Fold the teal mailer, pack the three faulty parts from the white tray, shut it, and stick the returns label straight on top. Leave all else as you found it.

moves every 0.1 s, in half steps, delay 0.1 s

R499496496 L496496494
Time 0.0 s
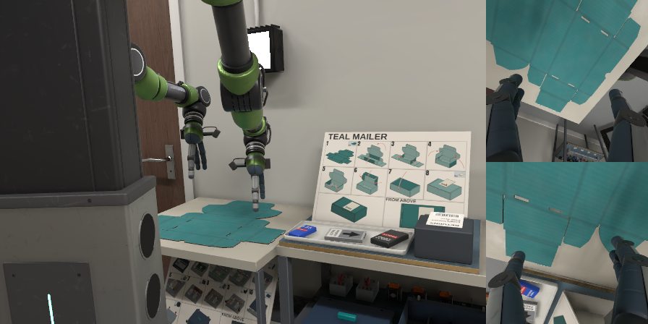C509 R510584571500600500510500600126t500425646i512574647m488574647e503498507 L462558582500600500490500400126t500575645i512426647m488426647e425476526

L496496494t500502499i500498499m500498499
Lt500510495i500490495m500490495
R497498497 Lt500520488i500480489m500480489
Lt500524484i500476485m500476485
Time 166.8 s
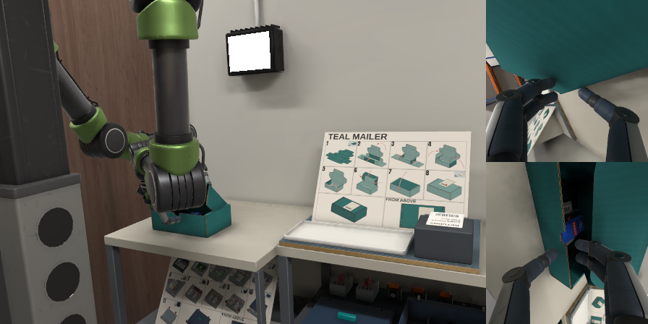C509 R450586557538564567532424556025t500478645i512520646m488520646e469542451 L468581588539562432493576565028t500523642i512476644m488481643e403527541

R504506501515500492500i500504501 L492510485531508489500t500511505i500492503m500488504
R503506503520500490500m500503501 L492510485534508488500t500516504i500486503m500484503
R500504500521500488500i500505501 L492514485531508489500t500517503i500484503
R494492487i500506501m500505501 L494516485529506489500t500508500i500486501
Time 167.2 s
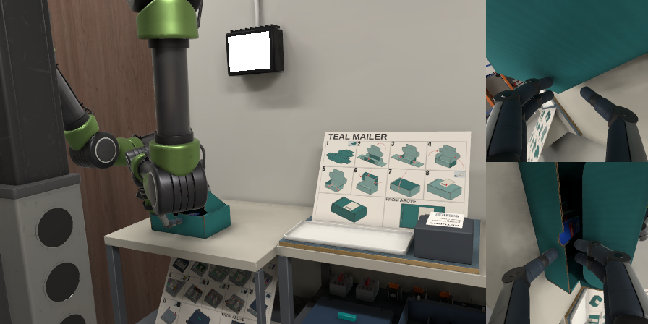C509 R451587558541556572528417549024t500478645i512519646m488519646e470542449 L467581587540572443500562578045t500532645i512469645m488470647e399532533

R490482473 L495520484525506487500t500503500i500489502
R487472464i500507502m500507502 L495526484525506487500t500503500i500489502m500495500
R486470461m500509502 L495530484525506487500m500496500
R489478471i500506502m500509502 L497528489523504489500i500501501
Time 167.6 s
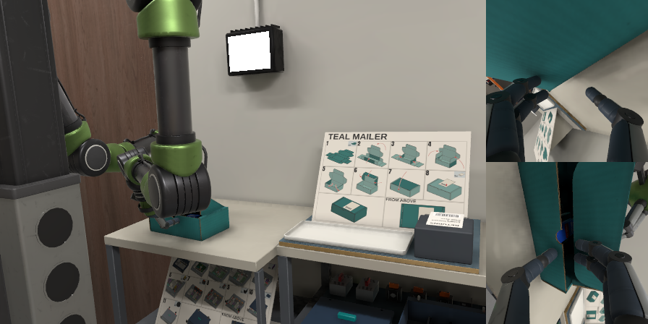C509 R449584553542552574526415545026t500477646i512522647m488519646e472543444 L466584586543576452507550586063t500538646i512452647m488463647e395536526

L499522491518504491500i500504501
R501496496m500508502 L499518491512502496500i500507501
Ri500504501 L500514494i500509501
Ri500499499m500502500 Li500511501
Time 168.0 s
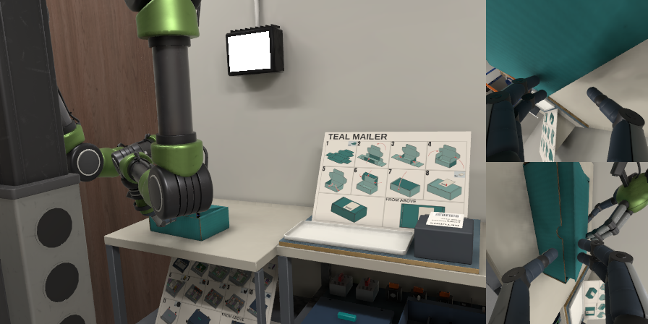C509 R448582550542552575525414545031t500477645i512526648m488525648e473543442 L466586585546578457511543590066t500540646i512452647m488461647e392538521

Ri500496499m500497499 Li500512500
Ri500496499m500495499 Li500514500
Li500515499
Li500517499
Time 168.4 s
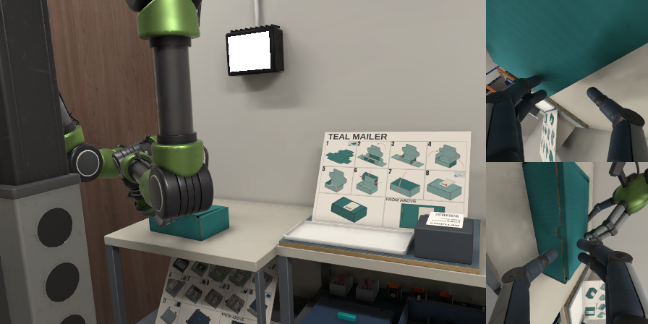C509 R448582550542552574526414545028t500477645i512523647m488523647e473543442 L466587585546578458511542590065t500540646i512453647m488461647e392538520

Li500517499
Li500516499
Li500515499
R500500500t500497500i500502500m500503500 Li500516498
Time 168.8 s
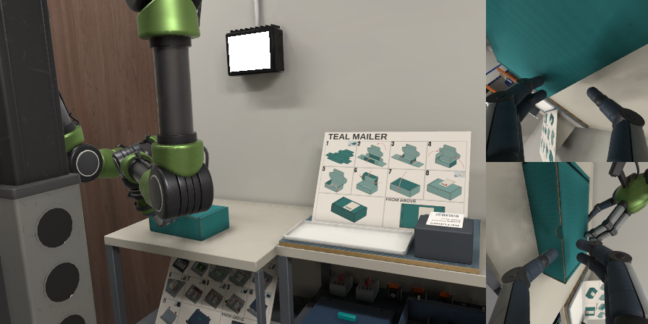C509 R448582550542552574526415545027t500477645i512522647m488522647e473543442 L466587585546578458511542590063t500540646i512458647m488461647e392538520

R501506504497502503500
R503514511492504504500t500496500i500503500m500504500 Li500516498
R502518518489504507500t500495500i500505500m500504500
R502520518489504507500
R502520513492502506500t500498500
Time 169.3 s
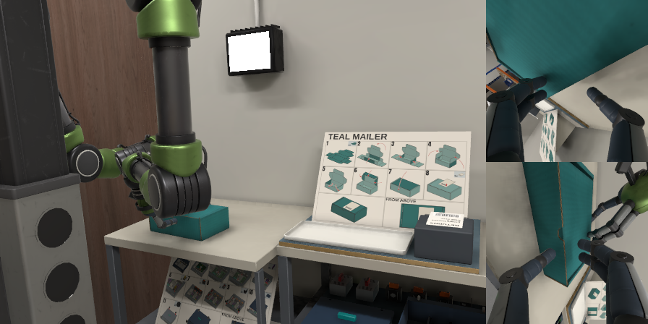C509 R448585552542556572528417548035t500473645i512525647m488526647e471543445 L466587585546578458511542590061t500540646i512461646m488461647e392538520

R502524507492502504500
R501524503495500503500
R502524501495500503500
R501516498
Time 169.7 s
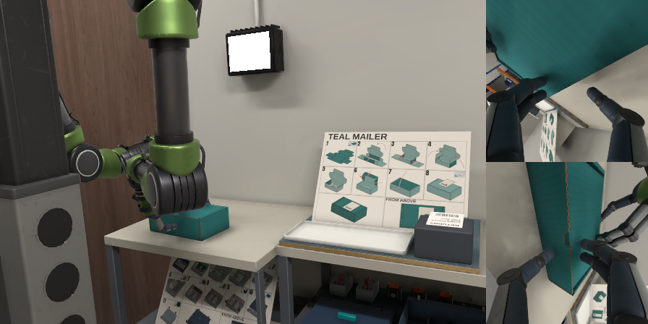C509 R448589554541560568531420551039t500471646i512528647m488527647e470542448 L466587585546578458511542590061t500540646i512461646m488461647e392538520

hold
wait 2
R500502500
Ri500499499m500499499 Li500512499
Ri500498499
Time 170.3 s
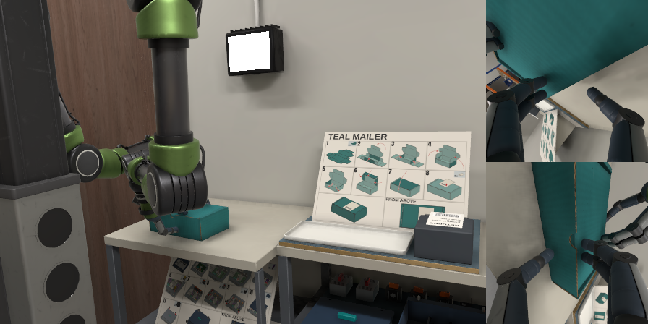C509 R449591554541561568532421552041t500471646i512529647m488529647e470542448 L466587585546578458511542590061t500540646i512462646m488461647e392538520

R501498498 L497498501
R499484496 L495474509
R501468492m500498500 L489446515t500497500i500508500m500503500
R499456489i500499500m500499500 L479438518497492501500t500494499i500501500m500505500
R502452488500504500500 L466450512488482504500t500488498i500502500m500510499
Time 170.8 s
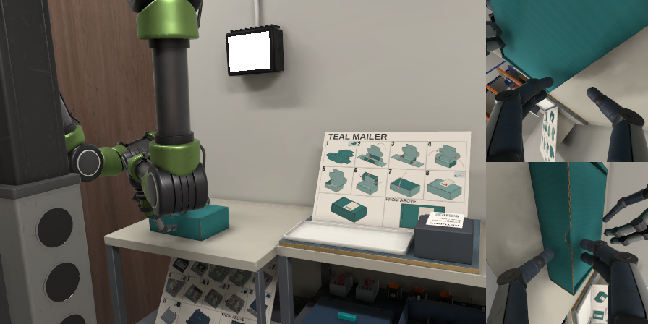C509 R449588553541562567532421553039t500471646i512528646m488528646e470542448 L465581587546578458511542590054t500539646i512471646m488462647e392538521

R520454486499516504500i500500501 L458468507481472506500t500497500i500498501m500503500
R542458482496530505500 L452480505478468508500t500498500i500503500m500502500
R557462481496540507500 L450486504477466507500t500491499i500510499m500508499
R561462481494544506500t500496500i500504500m500504501 L450488504477466507500t500493500i500505500m500507500
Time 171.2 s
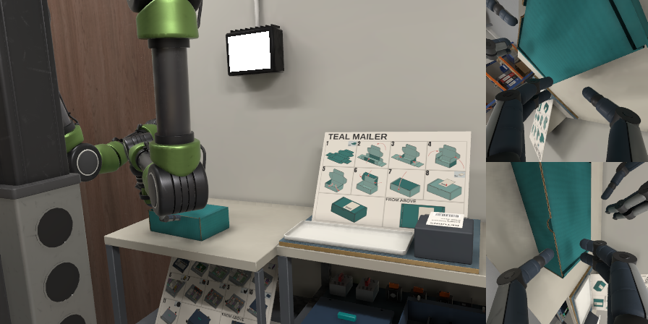C509 R453580550547564561539423550039t500471646i512528647m488527646e470542447 L458575589551575458494551586045t500532645i512472646m488468646e390538522

R561462481494546506500 L450486504476466509500t500496501i500504501
R563462481494546506500m500504500 L450486504476466509500t500495501i500503501m500506501
R564464479496546505500 L448486504476466509500t500496500i500505500m500504500
R564464479498544506500 L449488502476466509500t500492500i500506500m500508500
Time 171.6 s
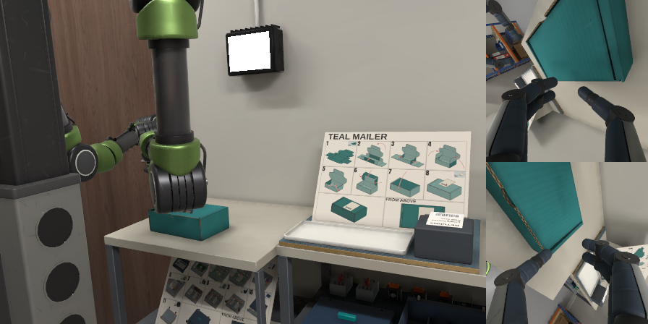C509 R465574547559568544556427539046t500468645i512531647m488531647e470542450 L449573590556572459474563573030t500524645i512478647m488476647e388538522

R563468477504544508500 L449486502476466509500t500495500i500506500m500510500
R565470477508544507500 L451486502477466507500t500496500i500505500m500505500
R565476475510544508500 L451486502477466507500t500496500i500506500m500505500
R565478475509544505500 L453488503477468507500t500496500i500506500m500505500
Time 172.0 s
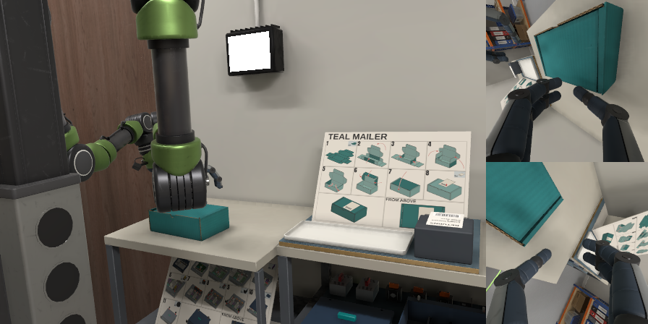C509 R477568543565570528568429520047t500467645i512532647m488532646e471542450 L440571591562568461456571555016t500518645i512485647m488484647e386538523

R566480474509544505500 L466492501484478505500t500496500i500506500
R568482472508544507500 Lt500496500i500506500m500505500
R568486472508544507500 Lt500496500i500506500m500505500
R569488470506546506500 Lt500496500i500505500m500505500
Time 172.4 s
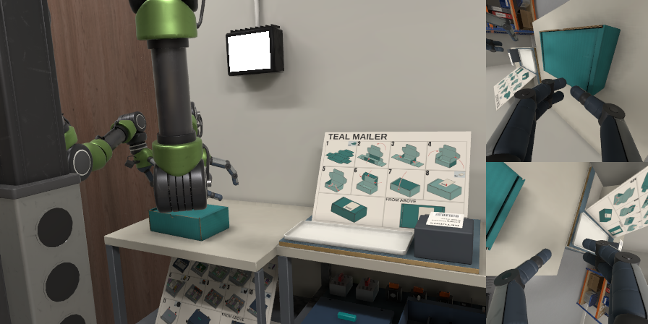C509 R489565538568572513573432497047t500467645i512532647m488532646e472542449 L434570591565566463448574543006t500513645i512491647m488489647e384538523

R569488470506546506500 Lt500496500m500505500
R568486472506544506500 Lt500496501m500505500
R568488474506544506500 Lt500496501m500503500
R569488477506544506500 Lt500497499i500503499m500503499
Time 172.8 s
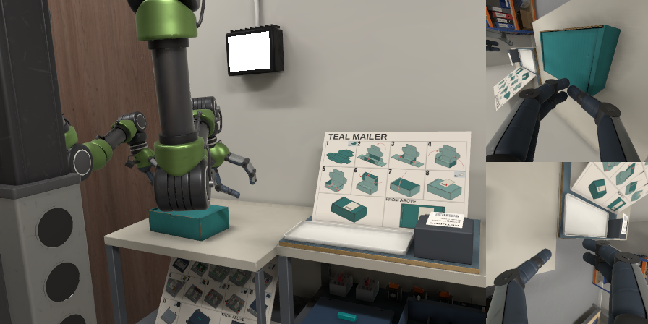C509 R502563533566575497572436474047t500467645i512532647m488532646e473542450 L434570591565566463448574543000t500508646i512495647m488495647e384538523

R570490479506544506500 Lt500490495i500508496m500508496
R570490481506544508500 Lt500487493i500511495m500511495
R569494483506544508500 Lt500480488i500516491m500517491
R570494488506546508500 Lt500487493i500511495m500511495
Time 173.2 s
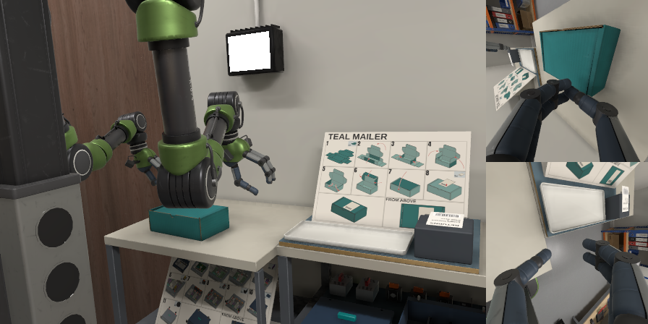C509 R514561529559579482565441452047t500467645i512532647m488532646e475542453 L434570591565566463448574543000t500504644i512498646m488498645e384538523

R571494490505546510500 Lt500494497i500505498m500505498
R570494492505544510500 Lt500501500i500499500m500499500
R570496492503544511500 Lt500502500i500499500m500499500
R570496492503544511500
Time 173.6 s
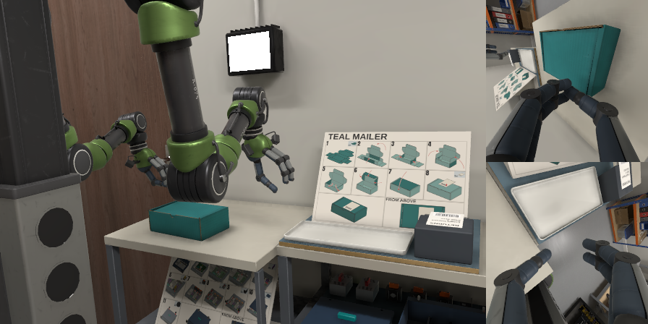C509 R527560527547583470552446434047t500467645i512532647m488532646e479541459 L434570591565567463448574543000t500505644i512498646m488498646e384538523

R570496492503544511500
R570496492503542511500 Lt500499500
R568498493500542513500
R565498494499542515500
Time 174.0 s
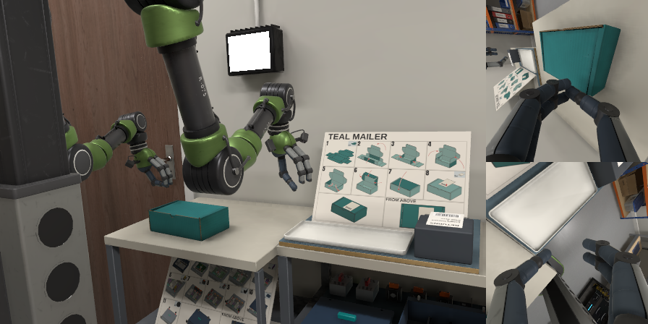C509 R539560526530586460536451421047t500467645i512532647m488532646e486539466 L434570591565567463448574543000t500506644i512497646m488497646e384538523

R562500498499542515500
R559500499501540511500 Li500501500
R557502500504542506500
R555502500506542502500
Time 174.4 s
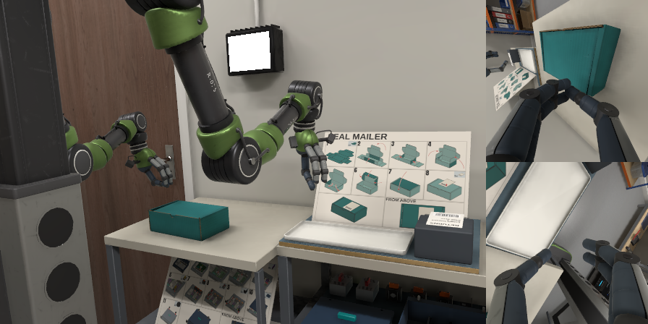C509 R550560526511588454518452414047t500467645i512532647m488532646e496535472 L434570591565567463448574543000t500506644i512497646m488497646e384538523

R551502500509544499500
R549504499509544499500
R550504502511544497500 Lm500501500
R550504502511544497500 Lt500498500
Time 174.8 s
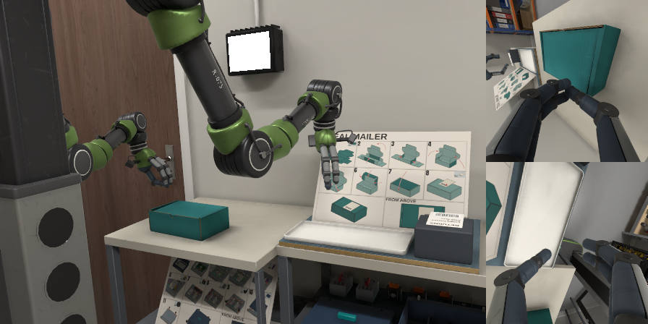C509 R559561526498590457493457410047t500467645i512532647m488532646e502532475 L434570591565567463448574543000t500506644i512497646m488497646e384538523

R550504502509544497500
R549504499509544499500
R548504501509544499500
R544504500509540499500
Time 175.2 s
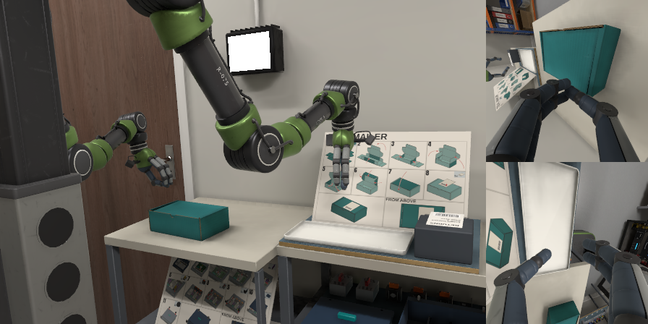C509 R568563527487593464468462413047t500467645i512532647m488532646e508529475 L435570591565567463448574543000t500505645i512497646m488497646e384538523

R530502499507528498500
hold
hold
R498498499
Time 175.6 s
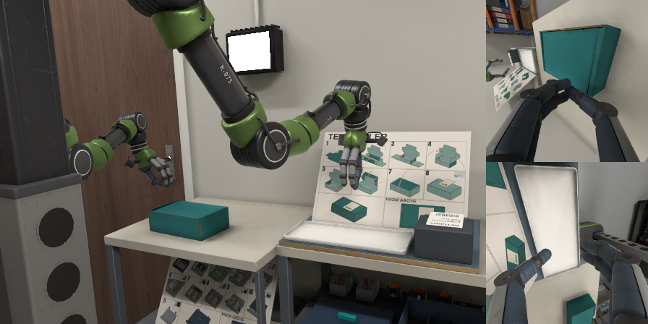C509 R574563527483594470454465418047t500467645i512532647m488532646e511528475 L435570591565567463448574543000t500505645i512497646m488497646e384538523

hold
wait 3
R496498499
hold
hold
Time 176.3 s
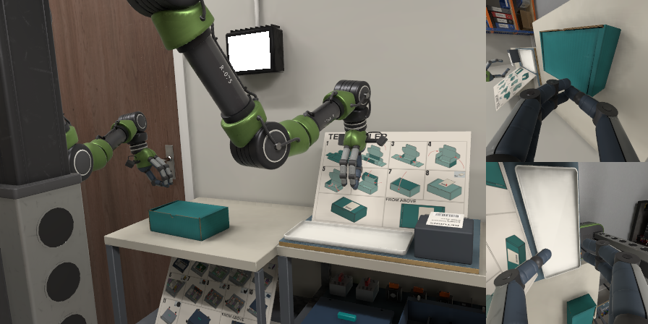C509 R574563527483594470454466418047t500467645i512532647m488532646e511528475 L435570591565567463448574543000t500505645i512497646m488497646e384538523

hold
hold
R499498497
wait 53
B500496500
B501486500
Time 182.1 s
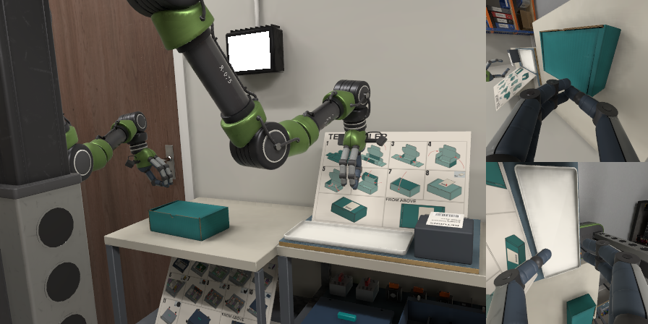C509 R573563527483594470454466418047t500467645i512532647m488532646e511528475 L435570591565567463448574543000t500505645i512497646m488497646e384538523

B502473501
B503461501
B503452501
B504445501
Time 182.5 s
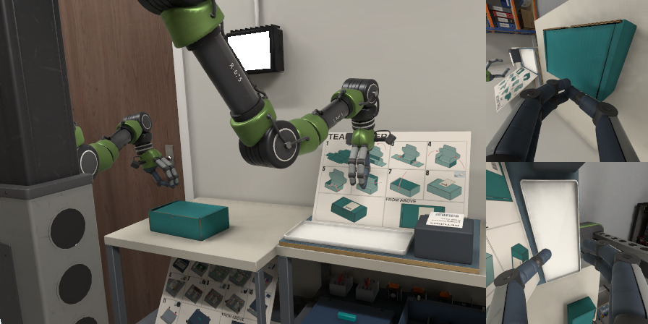C509 R581562524484594470454466418047t500467645i512532647m488532646e521528471 L442570588565566463449575543000t500505645i512497646m488497646e393538519

B504441501
B504440501
B504442502
B504447502
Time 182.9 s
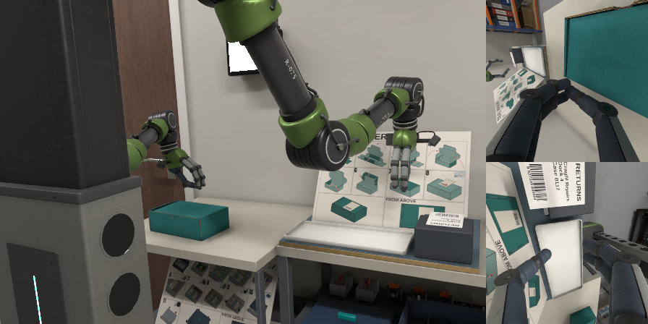C509 R605563513483594470455466418047t500467645i512532647m488532646e543528461 L466570576565567463448574543000t500505645i512497646m488497646e415538508

B503455501
B503464500
L493500502500500500500 B502475500
B501488500
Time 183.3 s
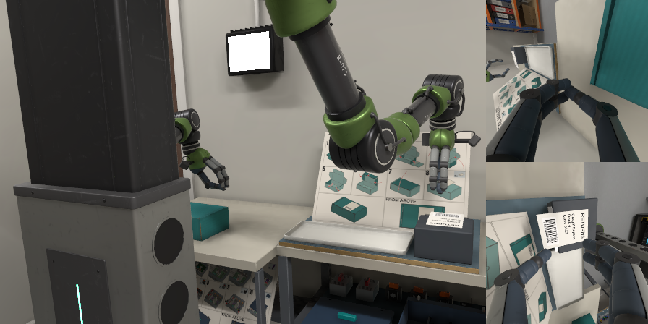C509 R624563505483594470455466418047t500467645i512532647m488532646e561528453 L484569568565567464448574543000t500505645i512497646m488497646e434538500

hold
hold
B500500500
hold
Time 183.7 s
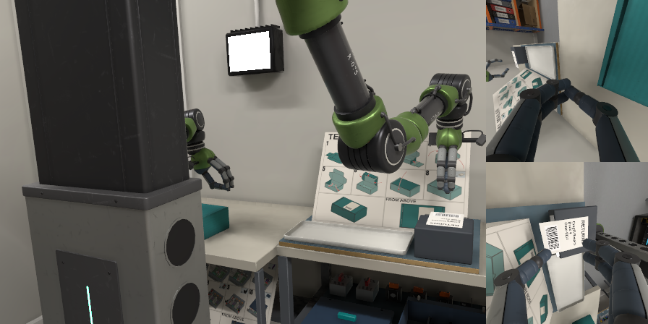C509 R625563504483594470455466418047t500467645i512532647m488532646e564528452 L486570567565567464448574543000t500505645i512497646m488497646e436538499

hold
hold
hold
hold
